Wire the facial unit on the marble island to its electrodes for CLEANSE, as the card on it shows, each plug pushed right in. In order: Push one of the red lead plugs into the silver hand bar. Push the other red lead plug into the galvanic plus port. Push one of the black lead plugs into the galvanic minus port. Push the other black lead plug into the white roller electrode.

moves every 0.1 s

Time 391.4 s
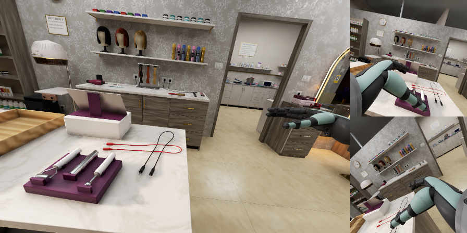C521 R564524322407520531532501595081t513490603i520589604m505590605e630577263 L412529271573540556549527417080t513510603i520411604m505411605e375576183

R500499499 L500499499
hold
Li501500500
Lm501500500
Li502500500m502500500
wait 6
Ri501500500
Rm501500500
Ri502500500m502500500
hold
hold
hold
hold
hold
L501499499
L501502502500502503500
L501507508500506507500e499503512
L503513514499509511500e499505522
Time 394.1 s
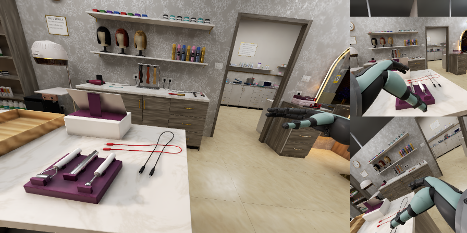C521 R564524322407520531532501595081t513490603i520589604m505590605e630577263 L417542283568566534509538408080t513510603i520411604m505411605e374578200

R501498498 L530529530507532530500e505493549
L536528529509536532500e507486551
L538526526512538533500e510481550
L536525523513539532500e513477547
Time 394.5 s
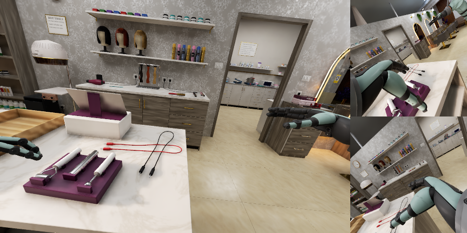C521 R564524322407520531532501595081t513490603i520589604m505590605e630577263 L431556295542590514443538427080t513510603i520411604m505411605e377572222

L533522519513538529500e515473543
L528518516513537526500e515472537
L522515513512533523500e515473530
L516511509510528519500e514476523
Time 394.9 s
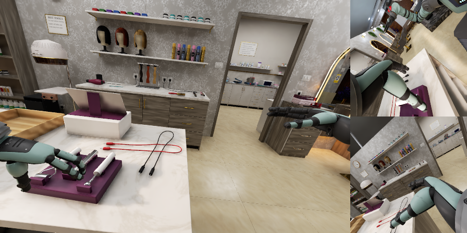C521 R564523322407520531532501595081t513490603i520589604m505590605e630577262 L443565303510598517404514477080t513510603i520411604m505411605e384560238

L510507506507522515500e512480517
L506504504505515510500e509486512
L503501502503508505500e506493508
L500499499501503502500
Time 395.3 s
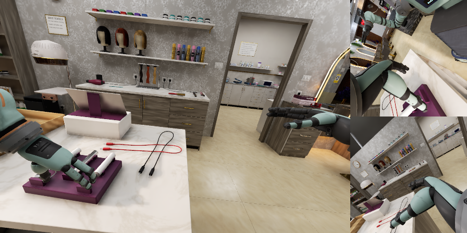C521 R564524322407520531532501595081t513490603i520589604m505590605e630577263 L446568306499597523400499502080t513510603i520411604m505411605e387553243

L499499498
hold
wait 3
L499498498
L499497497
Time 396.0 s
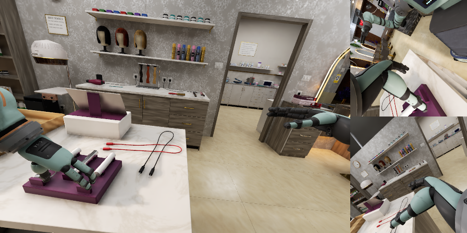C521 R564524322407520531532501595081t513490603i520589604m505590605e630577262 L446568306499597523400498502080t513510603i520411604m505411605e387553243

hold
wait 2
R499498499
R496498498499498502500
R491498497497494506500
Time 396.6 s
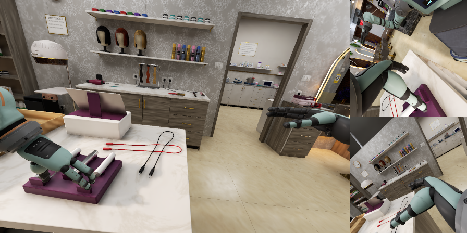C521 R563524322406519530531502595081t513490603i520589604m505590605e630577263 L446568306499597523400498502080t513510603i520411604m505411605e387553243

R485497496495490510500
R480495495493487513500e495503510
R476493493490483517500e494502511
R472490490487480521500e491505516
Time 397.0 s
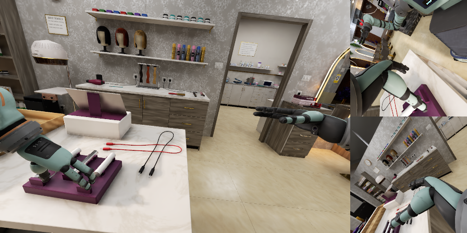C521 R554522319400502509509518598081t513490603i520589604m505590605e628579267 L446568306499597523400498502080t513510603i520411604m505411605e387553243

R471485488484477524500e488506520
R471481487480473526500e486506523
R472476487475471529500e484505525
R475471490469469531500e482504527
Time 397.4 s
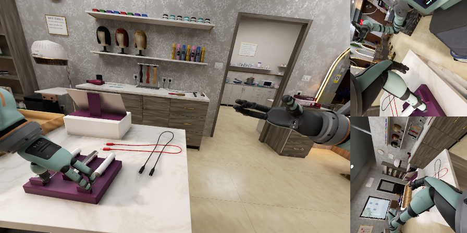C521 R542513313411461477461541582081t513490603i520589604m505590605e622582277 L446568306499597523400498502080t513510603i520411604m505411605e387553243

R480467499461466532500e479502529
R484467514451465533500e476501530
R485468531443464533500e473500531
R485471549436464534500e470498532
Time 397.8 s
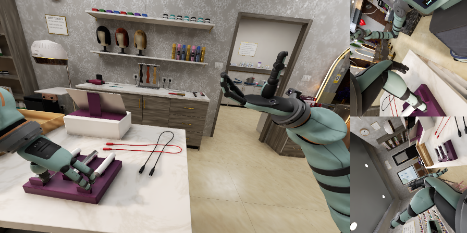C521 R536497320456411490411543513081t513490603i520589604m505590605e612582289 L446568306499597523400498502080t513510603i520411604m505411605e387553243

R481480564429464534500e467496531
R470495574425465532500e464494531
R454513575423466528500
R438533568421468523500
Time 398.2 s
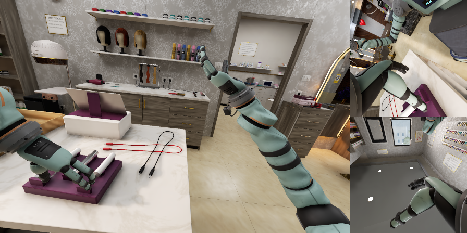C521 R523495354480434572418470450081t513490603i520589604m505590605e596578303 L446568306499597523400498502080t513510603i520411604m505411605e387553243

R427549554421472519500
R425561538423479515500e461479521
R432567524427488512500e462479517
R445565511434497510500e464481514
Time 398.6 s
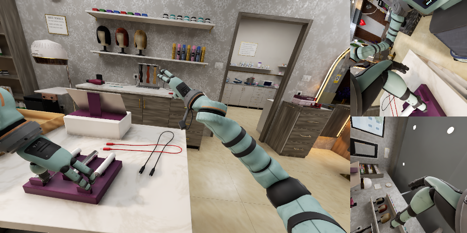C521 R491524374457528586445416500081t513490603i520589604m505590605e580571312 L446568306499597523400498502080t513510603i520411604m505411605e388553242

R455561501442505508500e465482511
R464556493449511505500e466483509
R472549487456515502500e467483506
R479542484464517499500e468484504
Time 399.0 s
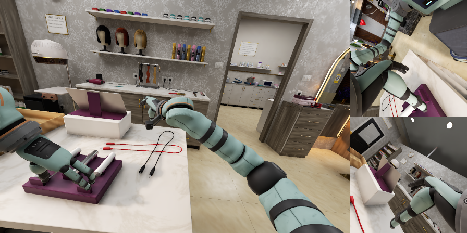C522 R475552371462579547458440568081t513490603i520589604m505590605e566563315 L446568305499597523400498502080t513510603i520411604m505411605e388553242

R486533484472518498500e472484502
R492526485478519497500e474485501
R496519486483518496500e476487500
R498514488488516495500e480489499
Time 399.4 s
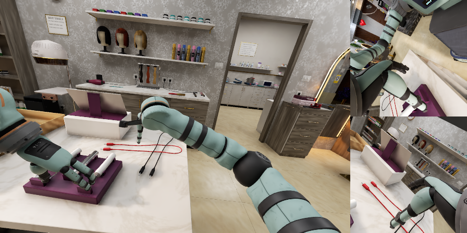C521 R470566364476594525479470593081t513490603i520589604m505590605e555557316 L446568306499597523400498502080t513510603i520411604m505411605e388553243

R500509490492513496500e483491499
R502505493495511497500e487493499
R502502495497508497500
R501500496499505498500
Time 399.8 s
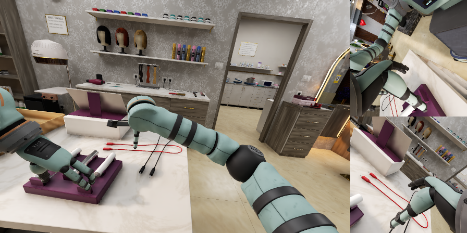C521 R471569361485597520494479598081t513490603i520589604m505590605e550553316 L446568306499597523400498502080t513510603i520411604m505411605e388553242

hold
hold
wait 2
R502498499
R502497498
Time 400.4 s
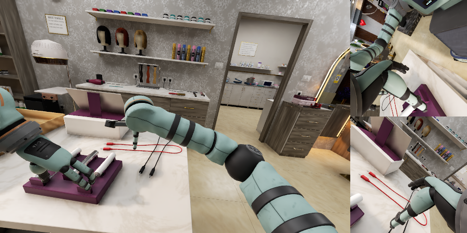C521 R471569361486597520496479598081t513490603i520589604m505590605e550553316 L446568306499597523400498502080t513510603i520411604m505411605e388553242

hold
hold
hold
B504504500
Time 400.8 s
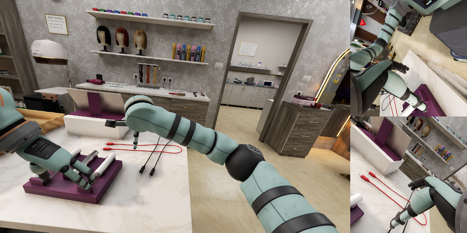C521 R471569360486597520496479598081t513490603i520589604m505590605e550553316 L446568306499597523400498502080t513510603i520411604m505411605e388553243

B512513500
B522525500
B530534500
B535539500
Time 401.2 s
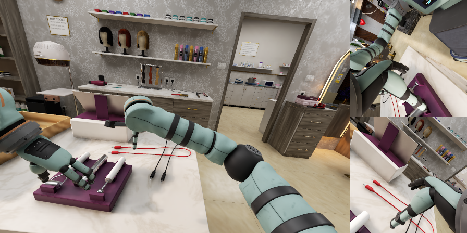C521 R470569361486597520496479598081t513490603i520589604m505590605e551553315 L445568306499597523400498502080t513510603i520411604m505411605e390553242

B537540500
B534537500
B527529500
B517519500
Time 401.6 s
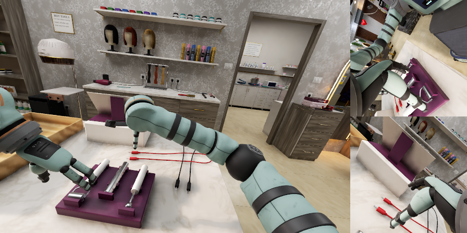C522 R472569360486597520496479598081t513490603i520589604m505590605e553552314 L447568305499597523400499502080t513510603i520411604m505411605e391552241

B507508501
hold
hold
hold
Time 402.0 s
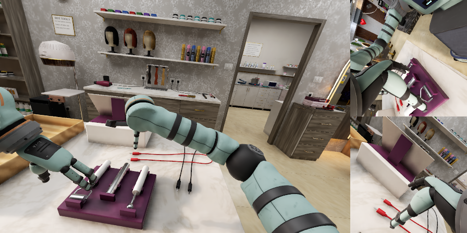C521 R471568360485597520496479598081t513490603i520589604m505590605e549553316 L446568305498597523400498502080t513510603i520411604m505411605e387553243

hold
hold
hold
hold
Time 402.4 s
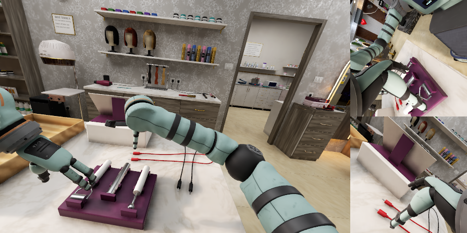C521 R471569360486597520496479598081t513490603i520589604m505590605e550553315 L446568305499597523400498502080t513510603i520411604m505411605e388553242

hold
hold
R500502499t500502501i500495501m500497500
R500506499t500508501i500489501m500492500
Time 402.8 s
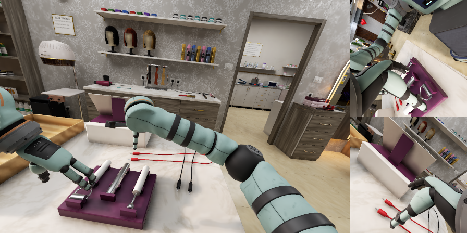C521 R471570360486597520496479598081t513490604i520586605m505588605e550553316 L446568306499597523400498502080t513510603i520411604m505411605e388553243

R501512499t500512501i500486501m500488500
R501517499t500512501i500488500m500488500
R501518499i500489500m500488500
R501518500t500505499i500489500m500488500
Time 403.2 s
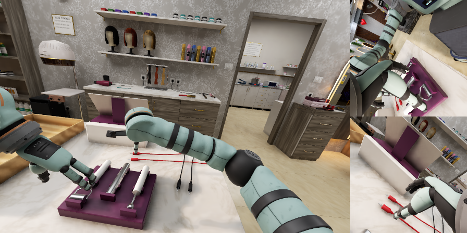C521 R471578361486597520496479598055t513504606i520570606m505573605e551557316 L446568306499597523400498502080t513510603i520411604m505411605e388553242

R500513499t500503498i500489500m500488500
R500508499t500507499i500489500m500488500
R501503499t500510500i500494500m500495500
Rt500511500i500496500m500495500
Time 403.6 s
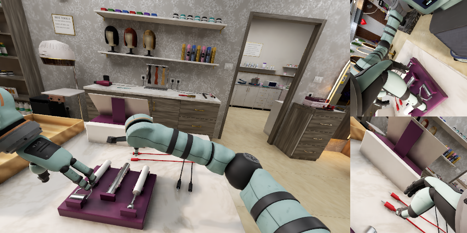C521 R471581361486597520496479598036t513512605i520559606m505561605e551560316 L446568306499597523400498502080t513510603i520411604m505411605e388553242

Rt500511500m500496500
Rt500510498i499493498m500492498
Rt500501500i500500499m500498500
R500500499499500500500t500502500i500499500m500499500
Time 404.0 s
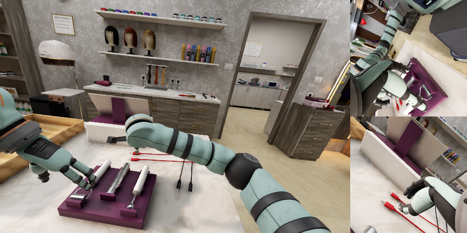C521 R471582361486597520496479598023t513520604i519555604m505556605e551560316 L446568306499597523400498502080t513510603i520411604m505411605e388553242

R499503499497499498500t501517495i499493498m500493497
R497508499495498496500t500501500i500502500m500501500
R496514500492497494500i501503501m500503501
R495517501490497493500
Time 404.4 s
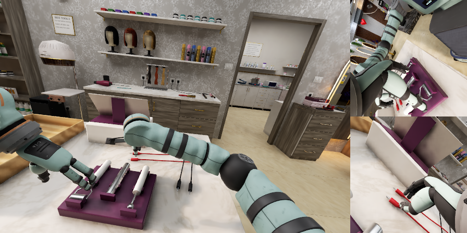C521 R469587361492599510491490599020t513523604i520556605m505556605e548560316 L446568306499597523400498502080t513510603i520411604m505411605e388553243

R495517501490497493500
R496516500493498494500i500501500
R498513499496499497500
R500510499498499499500
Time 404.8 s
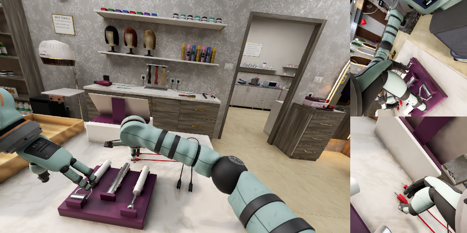C521 R468594361500600500488500599024t513521604i520558605m505558605e542562314 L446568305499597523400498502080t513510603i520411604m505411605e388553242

R501506499
R501503499
hold
hold
Rt500505500i500495500m500495500
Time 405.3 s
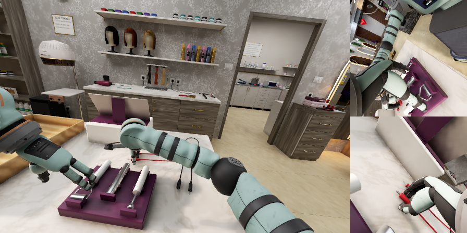C521 R468596361500600500488500599024t513521604i520558605m505558605e542563314 L446568306499597523400498502080t513510603i520411604m505411605e388553243

hold
Ri500495500m500495500
Rt500504500i500494500m500495500
Rt500503500i500494500m500495500
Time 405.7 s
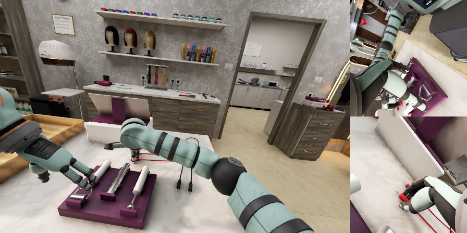C521 R468596361499600500488500599014t513526604i520553606m505552605e542563314 L446568306499597523400498502080t513510603i520411604m505411605e388553243

Rt500503500i500493500m500495500
Rt500499500i500493499m500500499
Rt500502499i499497499m500498499
Rt501510497i498495498m500495498
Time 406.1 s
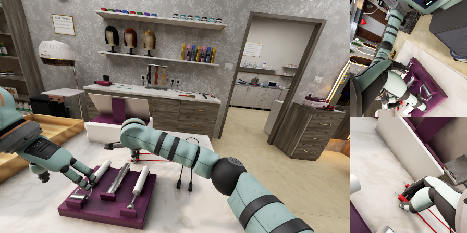C521 R468596361499600500488500599011t513526605i521548606m505549605e542563314 L446568306499597523400498502080t513510603i520411604m505411605e388553243

Rt502519494i498493497m500492497
Rt502520493i498491496m499491496
hold
Rm499491496
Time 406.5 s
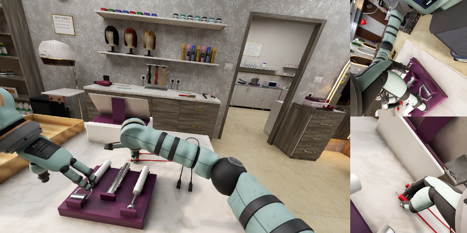C521 R468596361499600500488500599007t513528604i520548605m505548605e542563314 L446568306499597523400498502080t513510603i520411604m505411605e388553243

hold
hold
Rt503518493
hold
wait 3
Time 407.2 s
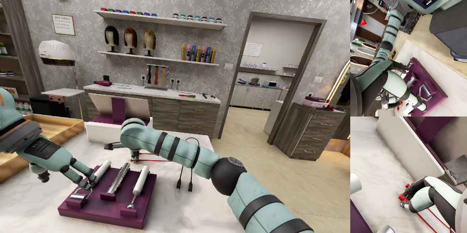C521 R468596361500600500488500599007t513528604i520548605m505548605e542563314 L446568306499597523400498502080t513510603i520411604m505411605e388553243

hold
hold
hold
hold
